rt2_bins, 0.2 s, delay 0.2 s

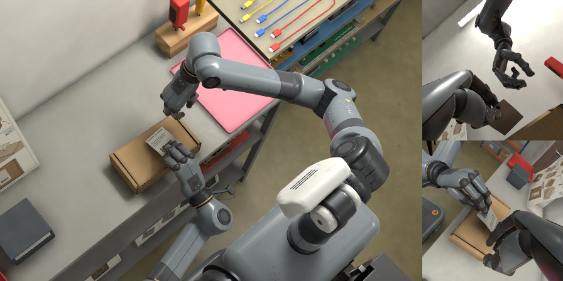R 503 -131 144, -2 -24 -97, 6 97 -24, 14, tips 17 32 124, 25 62 125, 6 62 124, -13 40 67. L 448 -40 109, 95 -4 -30, -30 3 -95, 0, tips 17 -41 123, 24 -54 124, 6 -51 125, -13 -42 56. Camera 49 386 1544, 22 -33 -92, -66 -74 11

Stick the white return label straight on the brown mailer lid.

0 128 128 128 128 128 128 218 128 128 128 128 128 128 128 128 128 128 128 128 131 128 129 139 136 123 255 128 128 128 128 128 128 128 128 128 128 128 128
